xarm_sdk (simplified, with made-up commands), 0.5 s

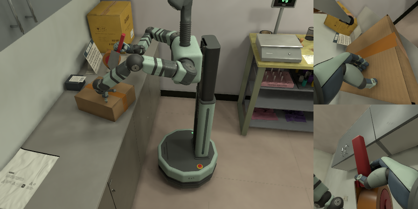R 460 -30 1209, 30 95 -2, 56 -15 82, 11, tips 24 28 103, 16 55 105, 3 48 103, -10 42 99. L 568 99 936, 1 0 -100, -10 100 0, 40, tips 13 -13 104, 17 -65 105, 4 -65 105, -10 -66 102. Base. Camera 247 1331 1895, 0 -77 -64, -100 4 -4
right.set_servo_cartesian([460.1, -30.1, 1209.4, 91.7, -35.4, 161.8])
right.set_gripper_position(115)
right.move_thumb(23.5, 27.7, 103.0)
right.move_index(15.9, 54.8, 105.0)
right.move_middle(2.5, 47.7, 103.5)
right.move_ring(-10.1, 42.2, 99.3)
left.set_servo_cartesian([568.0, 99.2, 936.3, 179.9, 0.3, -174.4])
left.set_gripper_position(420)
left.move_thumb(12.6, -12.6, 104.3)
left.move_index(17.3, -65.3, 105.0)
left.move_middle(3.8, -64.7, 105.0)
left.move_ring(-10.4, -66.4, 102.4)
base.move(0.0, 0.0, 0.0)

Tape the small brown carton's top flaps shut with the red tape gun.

right.set_servo_cartesian([462.0, -155.7, 1226.9, 92.9, -36.1, 162.9])
right.set_gripper_position(6)
right.move_thumb(14.9, 69.6, 72.7)
right.move_index(16.0, 25.1, 89.4)
right.move_middle(4.7, 35.0, 95.6)
right.move_ring(-9.6, 40.9, 98.6)
left.set_servo_cartesian([566.4, 102.2, 922.7, 179.9, -0.3, -174.3])
left.set_gripper_position(453)
left.move_thumb(11.7, -10.0, 105.3)
left.move_index(17.3, -66.7, 105.1)
left.move_middle(4.2, -64.3, 105.2)
left.move_ring(-10.7, -65.8, 101.8)
base.move(0.0, -0.1, 0.0)
